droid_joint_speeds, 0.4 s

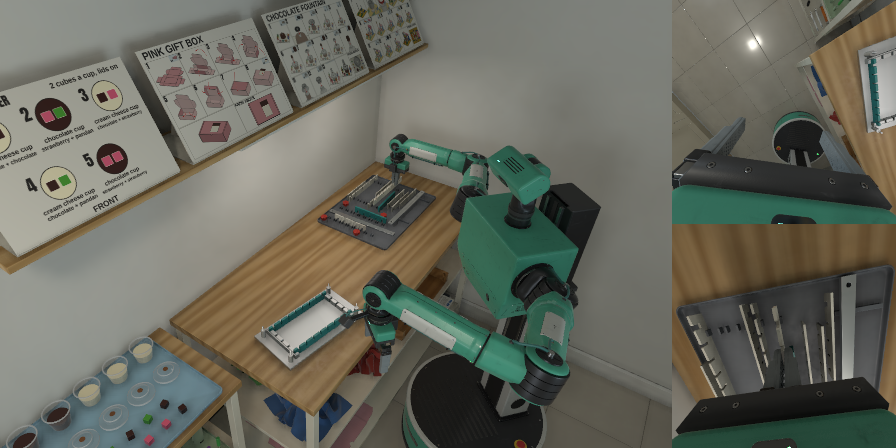R joints 105 126 -100 79 -100 90 -87, 102 -869 75, -1 -1 -100, -66 75 0, 3. L joints 117 48 -100 96 -71 98 -132, 587 273 320, 0 0 -100, 0 -100 0, 110. Torso joints 565. Base. Camera 917 1061 1329, -21 -78 -59, -97 25 2

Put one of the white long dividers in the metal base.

[-0.03, 0.06, 0.14, 0.63, 0.06, 0.21, 0.59, 1.00, 0.00, 0.00, 0.00, 0.00, 0.00, 0.00, 0.00, 0.00, 0.000, 0.000, 0.000, 0.000]
